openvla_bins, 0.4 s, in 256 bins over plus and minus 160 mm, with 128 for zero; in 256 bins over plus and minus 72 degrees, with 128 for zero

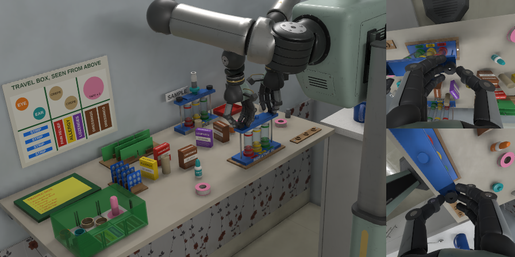R 286 -77 1757, 4 87 48, -30 -45 84, 24, tips 0 -20 144, 23 18 146, 0 21 146, -23 18 146. L 159 -23 1658, 13 88 45, -84 34 -42, 24, tips 0 20 144, 23 -18 146, 0 -22 147, -23 -18 146. Base. Camera 1759, -6 -90 -42

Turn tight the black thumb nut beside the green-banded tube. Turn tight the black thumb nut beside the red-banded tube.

126 128 128 133 208 165 14 128 133 126 128 124 127 128 122 127 128 124 127 128 128 130 134 207 166 13 128 122 126 128 131 127 128 132 127 128 132 127 128 128 128
